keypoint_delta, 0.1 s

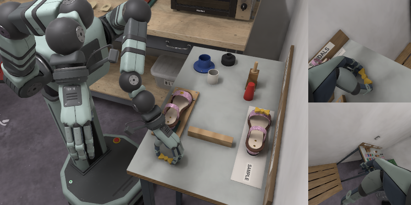R -160 464 377, -1 100 0, 11 0 -99, 81, tips 13 -10 103, 18 89 104, 3 90 105, -11 90 102. L -6 787 535, -9 99 -14, -86 -1 51, 45, tips 13 -10 105, 18 -67 105, 4 -67 105, -10 -63 102. Base. Camera 1721, -4 71 71, 100 6 0

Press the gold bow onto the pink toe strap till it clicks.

R500500500 L501479502512500491487500507t501482497i499511498m500508499r500503500 B500500500
